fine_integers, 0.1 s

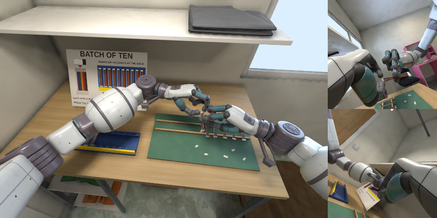R 584 -155 178, 39 76 -52, 18 49 85, 0, tips 21 48 153, 25 67 155, 9 54 93. L 632 -156 173, -34 -71 -62, 5 64 -77, 3, tips 24 -42 133, 27 -74 136, 9 -56 79. Base. Head 0 46. Camera 202 0 631, 70 0 -72, 0 -100 0
58365,-15491,17827,5214,24824,13694,0,2145,4759,15336,2508,6655,15525,851,5449,9302,63177,-15551,17345,-2741,-25736,11889,260,2357,-4205,13261,2673,-7392,13557,901,-5620,7860,0,0,0,-10,7980

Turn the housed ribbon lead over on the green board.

58373,-15491,17824,5216,24824,13693,1,2245,5859,14936,2708,5455,15026,851,5349,8902,63147,-15529,17354,-2740,-25734,11889,0,2457,-4505,13161,2773,-7092,13457,904,-5622,7849,7,2,2,-8,7981
